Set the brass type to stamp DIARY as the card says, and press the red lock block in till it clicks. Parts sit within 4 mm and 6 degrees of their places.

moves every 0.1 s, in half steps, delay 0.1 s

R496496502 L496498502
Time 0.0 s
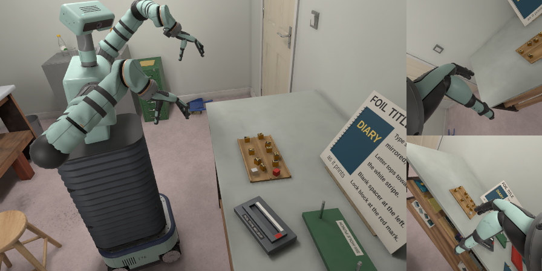C534 R463607433500600500596500529081t513490603i518589604m503590605e390595383 L478590534500600500404500471081t513510603i518411604m503410605e419548594

Rm500499500
Ri498500500m500484499
Ri496500500m500463488
Ri496500500m501453468
Ri497500500m502464463
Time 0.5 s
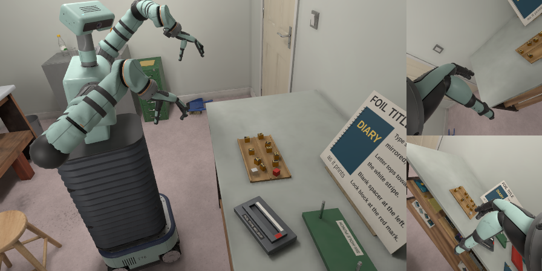C534 R463607433500600500596500529073t513490603i515589604m503563600e390595383 L478590534500600500404500471081t513510603i518411604m503410605e419548594

Rm501483472
hold
Rm500498494
Rm500500496
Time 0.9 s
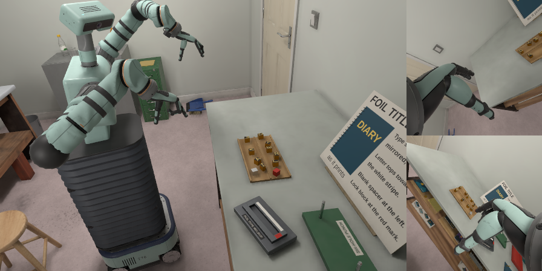C534 R463607433500600500596500529060t513490603i513589604m505536566e390595383 L478590534500600500404500471081t513510603i518411604m503410605e419548594

R505502502497496499500t500506501i500495501
R516512501495488498500t500511501i500489501
R532524502491476495500t500512501i500488501
R550538503488464493500t500513500i500487500 L498496501
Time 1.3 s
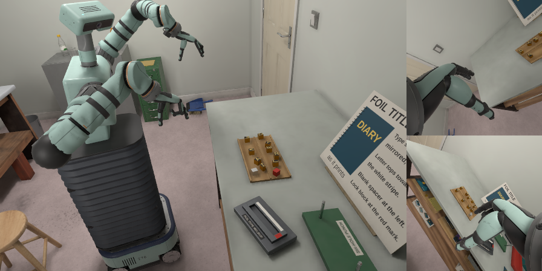C534 R466609433501600497594500535049t513497604i513581605m505537562e392595383 L477590534500600500404500471081t513510603i518411604m503410605e419548594

R563548503485456492500t500512500i500487500
R568552503484452490500t500512500i500488500
R567552501484450485500t500513500i500488500
R567552501485450483500t500504500i500496500
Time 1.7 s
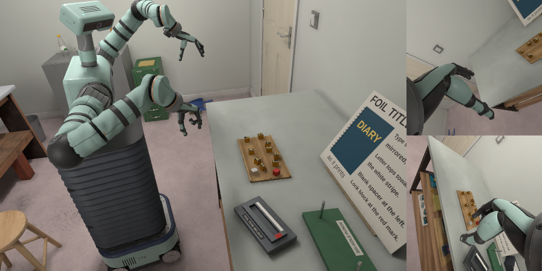C534 R481621433509599488576501565027t513511605i513565605m505537562e400596384 L478590534500600500404500471081t513510603i518411604m503410605e419548594

R567552501488450484500t501514497i501486497m501500498
R567552501490450483500t500499500i499497500m501500500
R567552501491450480500t500502500
R568552499492452479500t501509498i501492498m499500500
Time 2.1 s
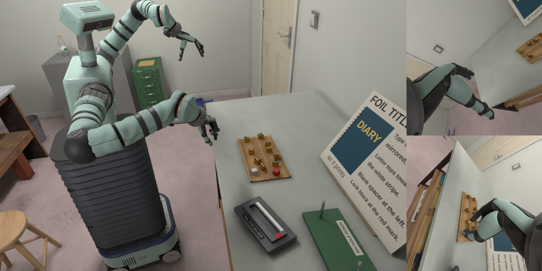C534 R497633433526596486546501589014t513520604i513556605m506536562e411596386 L478590534500600500404500471081t513510603i518411604m503410605e419548594

R568552494494452478500t500501500i500502500m500500501e557520517
R568552494496452478500e560568520 Le502502499
R570552498499452479500m500500501
R569552500499450479500
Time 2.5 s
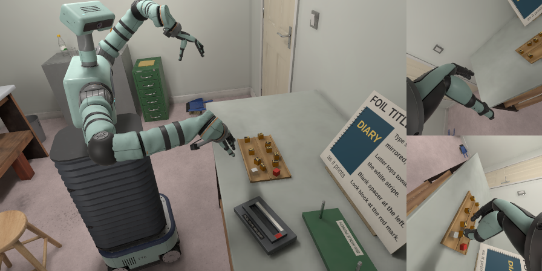C534 R514645432543590495511500599013t513521604i513558605m506536563e423601390 L478590534500600500404500471081t513510603i518411604m503410605e419548594

R565554502499452480500
R558554501500458482500
R542550504502468486500
R520544506500482491500
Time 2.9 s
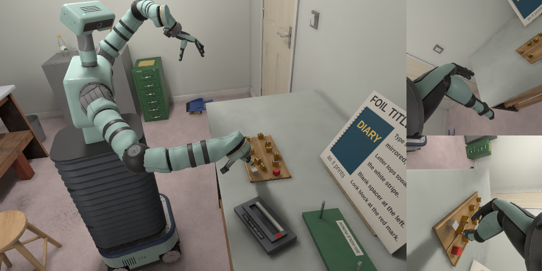C534 R528658432554583513477499597015t513520604i513559605m505536563e439620402 L478590534500600500404500471081t513510603i518411604m503410605e419548594

R505528502
R498508501499500498500
R496498502
hold
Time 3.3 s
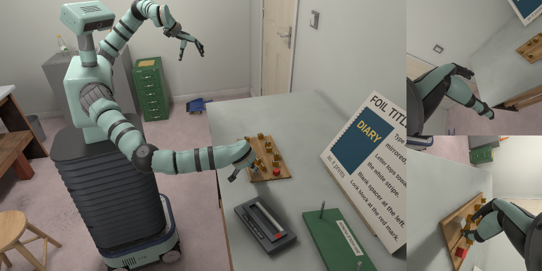C534 R530664433555582516472500596015t513520604i513559605m505536563e443625407 L477590534500600500404500471081t513510603i518411604m503410605e419547594

hold
hold
hold
R496492502
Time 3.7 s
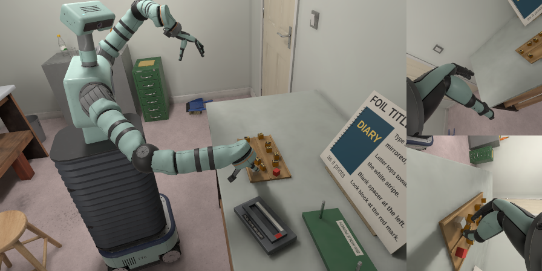C534 R531664433555582516472500596015t513520604i513559605m505536563e443625407 L478590534500600500404500471081t513510603i518411604m503410605e419548594

R495490503
hold
hold
hold
R497508499
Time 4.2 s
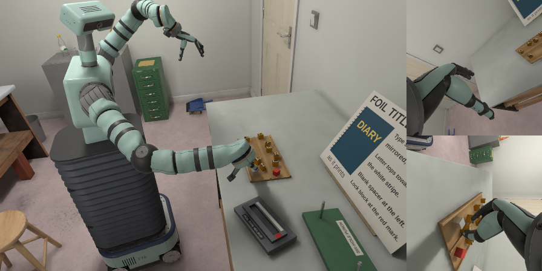C534 R530663433555582516472500596015t513520604i513559605m505536563e443625407 L478590534500600500404500471081t513510603i518411604m503410605e419548594

R496518500500498500500t500502500i500499500
R496520500
R497518499t500506499i500495499m500500498
R496510502t500503500i500497500m500500499
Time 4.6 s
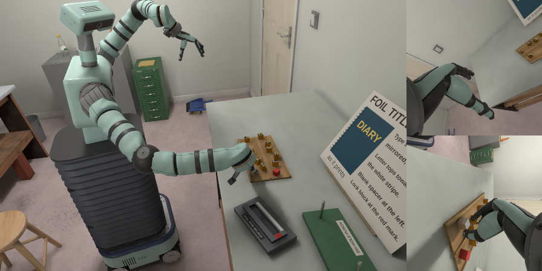C534 R530667432555582517471500596014t513521604i513559605m505536563e443626408 L478590534500600500404500471081t513510603i518411604m503410605e419548594

Rt500503501i500497501m500501500
Rt500502501i500498501m500500501
Rt500503500i500496500
Rt500501500i500498500
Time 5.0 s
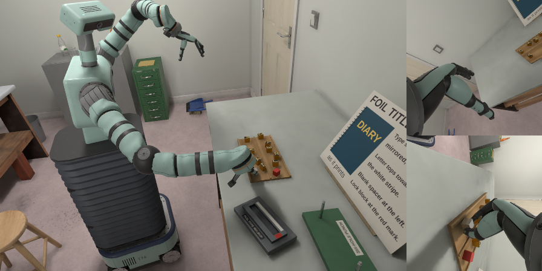C534 R530669432555582517471500596009t513524605i513555606m505537562e443627408 L478590534500600500404500471081t513510603i518411604m503410605e419548594

R498496501t500505499i500494499m500500499
Rt500509497i501490497m500500497
R496494502t501511497i502489497
R496478502t501510497i502491497m500500497
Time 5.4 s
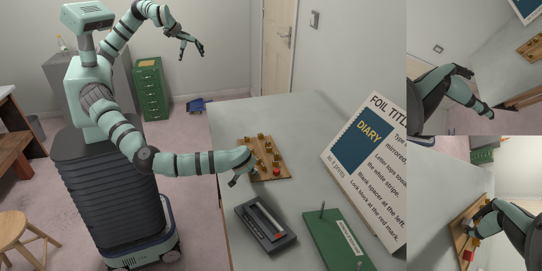C534 R530669432555582516471500596006t513526604i513553605m505536561e443627408 L478590534500600500404500471081t513510603i518411604m503410605e419548594

R497460499500502500500i501491497m500500497
R496442495500512500500
R493434490500526500500m500500497
R492450484500540500500e461470461
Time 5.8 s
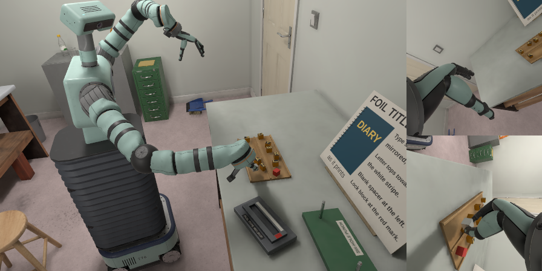C534 R530661432555582514475500597005t513527604i513552605m505537558e442624405 L478590534500600500404500471081t513510603i518411604m503410605e419548594

R492470479502550499500e457472461
R492480477502552499500t500509498m500500498
R493484477499554498500
R496488478499554498500
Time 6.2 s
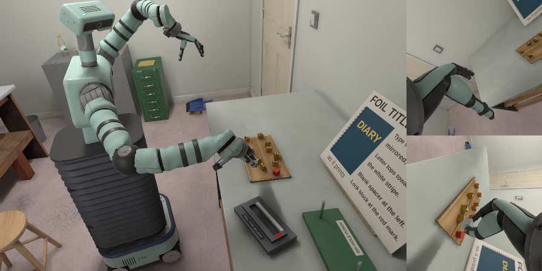C534 R529654426557582494511500599005t513527604i513552605m505537555e432617397 L477590534500600500404500471081t513510603i518411604m503410605e419548594

R494488478502554499500m500501498
R493488477502554499500
R493490477500552500500
R493492477500554500500
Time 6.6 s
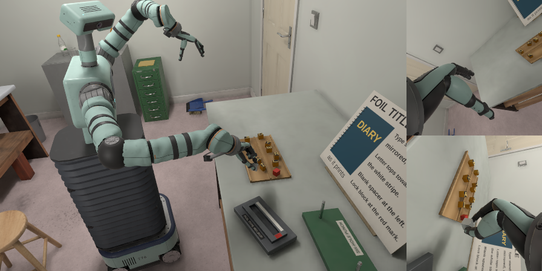C534 R528652420549582471550500586006t513526605i513552605m505537553e427605392 L478590534500600500404500471081t513510603i518411604m503410605e419548594

R496492478500556500500
R498492477499556498500
R499492474499556498500
R496492473500556500500
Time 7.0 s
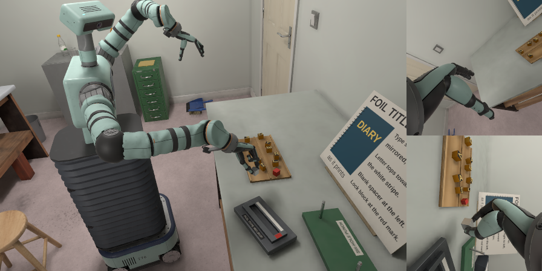C534 R527651414534582453581500559006t513526605i513552605m505538553e428601392 L478590534500600500404500471081t513510603i518411604m503410605e419548594

R497494475500554500500
R497496475500554500500
R496498473500556500500
R496500473498556501500
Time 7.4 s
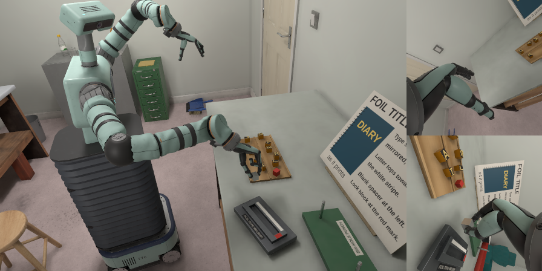C534 R527651408512582444598500521006t513526605i513552605m505538553e432607395 L478590534500600500404500471081t513510603i518411604m503410605e419548594

R496502473498556501500
R499502474498556501500
R496502473498556501500
R496502473500554500500
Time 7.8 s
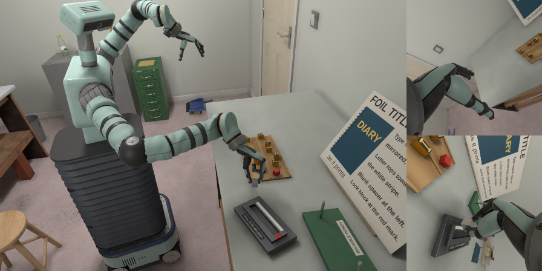C534 R526652401488582444598499478006t513526605i513552605m505538553e440613401 L478590534500600500404500471081t513510603i518411604m503410605e419548594

R496504473500554500500
R495506471499556503500
R496504473499556503500
R494500474501554502500
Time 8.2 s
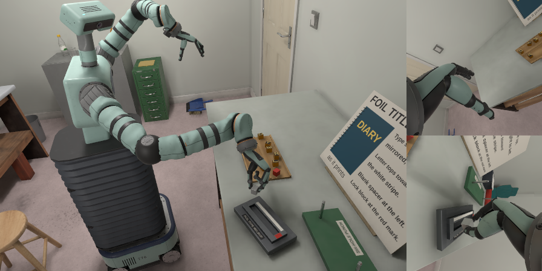C534 R525653394466582454580499440006t513526605i513552605m505538553e448618410 L478590534500600500404500471081t513510603i518411604m503410605e419547594

R494500474502552499500
R492504477505544491500
R490510485510532484500
R491514491513516481500
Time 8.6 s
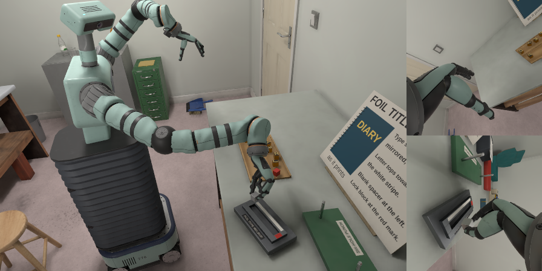C534 R525654389454584472551499414006t513526605i513552605m505538553e457618420 L478590534500600500404500471081t513510603i518411604m503410605e419547594

R492512497510504480500
R492506502t502510497i501492498
R495500504503500496500
R497496504
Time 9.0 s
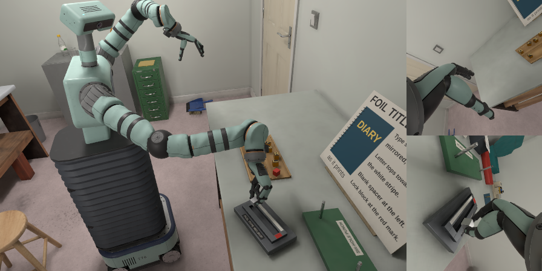C534 R524658387463591481545500411006t513526605i513552605m505538553e454619416 L477590534500600500404500471081t513510603i518411604m503410605e419547594

hold
hold
hold
hold
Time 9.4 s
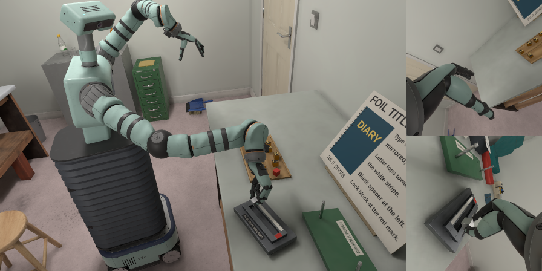C534 R524658388464591482545500411006t514527604i513553605m505538553e454619416 L478590534500600500404500471081t513510603i518411604m503410605e419547594

R494496501
Rt500508497
R495494503
hold
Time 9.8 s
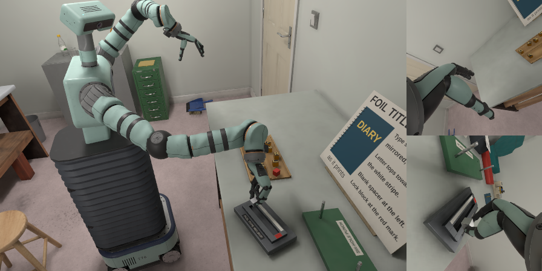C534 R524658387464591482545500411006t514527604i513553605m505538553e454619416 L478590534500600500404500471081t513510603i518411604m503410605e419547594

hold
R495498504497498499500
R494502507496494500500
R494504507496494500500
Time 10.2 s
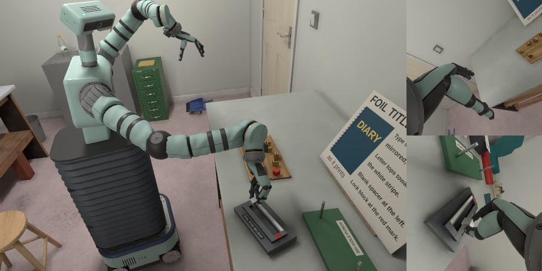C534 R524658388464591481545499411006t513527604i513553605m505538553e453620416 L478590534500600500404500471081t513510603i518411604m503410605e419547594

R495504504
R496506502
R496506502
R496506502
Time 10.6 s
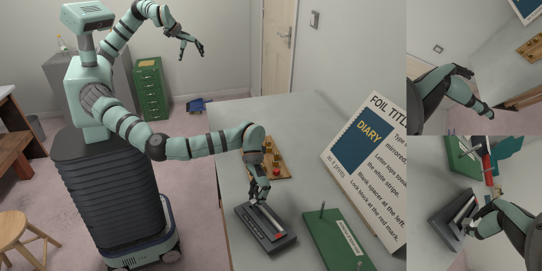C534 R523660388464591478548498412006t513527604i513553605m505538553e452621415 L478590534500600500404500471081t513510603i518411604m503410605e419547594

R496506500
R493504499499500503500
R491500500498500505500
R495502504493500512500
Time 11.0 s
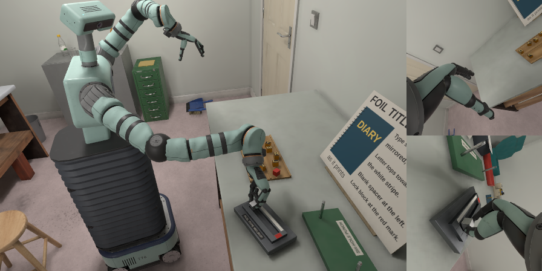C534 R523662388463590478548498412006t513527604i513553605m505538553e452622415 L478590534500600500404500471081t513510603i518411604m503410605e419547594

R501504506488500521500
R502504508490500520500
R501504511493500514500
R497502508494500507500
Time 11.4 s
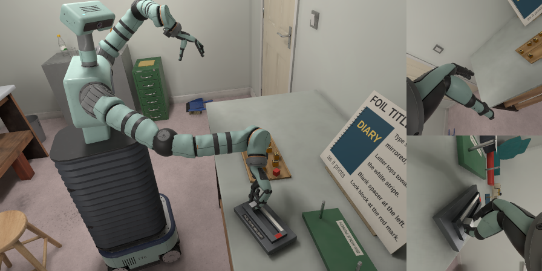C534 R523664388452584473548499412006t513527604i513553605m505538553e458621422 L478590534500600500404500471081t513510603i518411604m503410605e419547594

hold
R495496503500498500500
hold
R496496502500500500500
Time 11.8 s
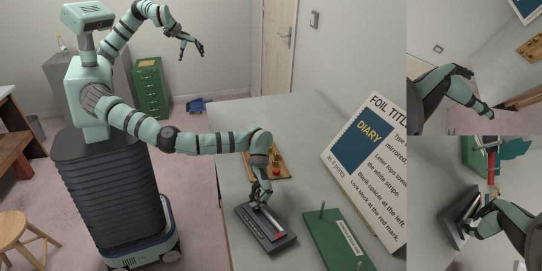C534 R523664389449581471548498412006t513527604i513553606m505538553e459621425 L478590534500600500404500471081t513510603i518411604m503410605e419547594

hold
Rt501507499i502490497
Ri501491498
R495496503t500503499i500496499
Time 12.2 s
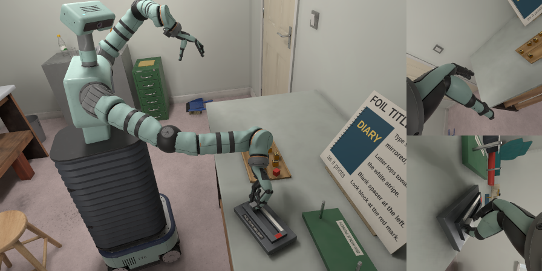C534 R523664389449581471548498412006t513527604i513553606m505538553e459621425 L478590534500600500404500471081t513510603i518411604m503410605e419547594

Rt500500499i500501500
Rt500499500i500501500
Rt500498500i500501500
Rt500497500i500502500
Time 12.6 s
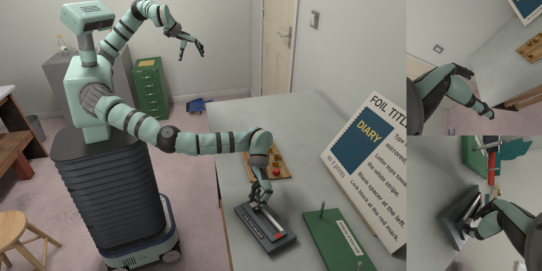C534 R523665389449581471548498412007t512527604i513555606m505538553e459621425 L478590534500600500404500471081t513510603i518411604m503410605e419547594

Rt500495500i500504500
Rt501495500
Rt501496500
Rt501497500
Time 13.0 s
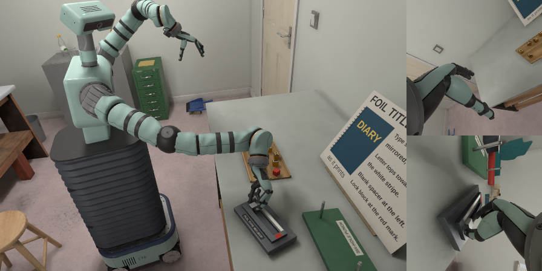C534 R523665389449581471548498412013t512523604i513558606m505538553e459621425 L478590534500600500404500471081t513510603i518411604m503410605e419547594

hold
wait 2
R495494503
R495492503t501500500
R496482502m500499503
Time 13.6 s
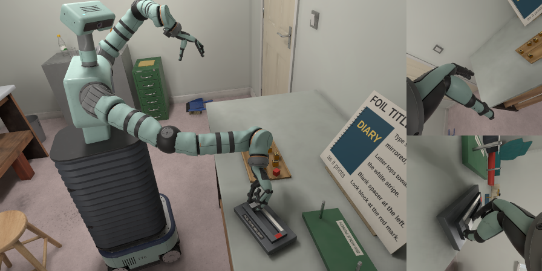C534 R523664389449581471548498412016t513520604i512559606m505538553e459621425 L478590534500600500404500471081t513510603i518411604m503410605e419547594

R498466505500498500500t500500501m500500505
R501454526501486497500m500500505
R507450548504470494500m500500505
R513458565506458493500i500500499m500499504
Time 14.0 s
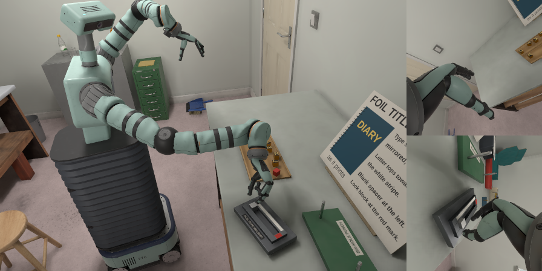C534 R525657393453582467555498417016t513520605i513559606m505537557e458621422 L478590534500600500404500471081t513510603i518411604m503410605e419547594

R515472575507452492500m500499503e481500474
R516482581508448494500m500500502e485496478
R516486581509448496500m500500502
R518488580511448495500
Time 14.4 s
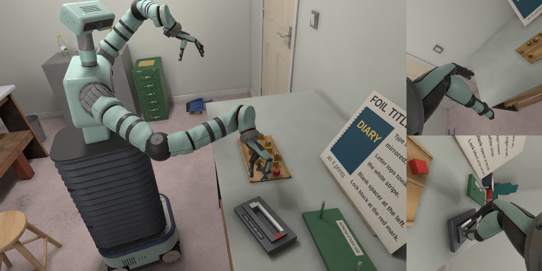C534 R529652409472586457582498443015t513520605i513559605m506536561e453621416 L478590534500600500404500471081t513510603i518411604m503410605e419547594

R520488579514448496500
R520490579512446497500
R520492579512446497500
R519494577513448498500
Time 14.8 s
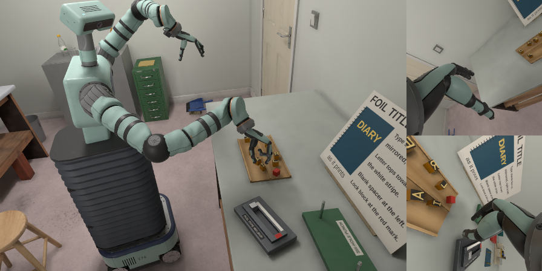C534 R535651426492590457598499479015t513520605i513560605m506536562e451621413 L478590534500600500404500471081t513510603i518411604m503410605e419547594

R519496577513448500500
R521500576513446500500
R522502578512446501500
R522502578512446503500
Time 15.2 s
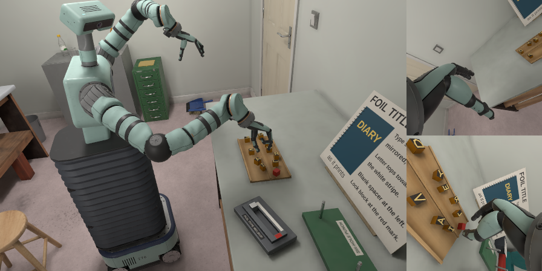C534 R540651443507593465598500519015t513520605i513560605m506536562e452622415 L478590534500600500404500471081t513510603i518411604m503410605e419547594

R521504576512446503500
R523506576511446504500
R523510577510448506500
R522518574510450506500
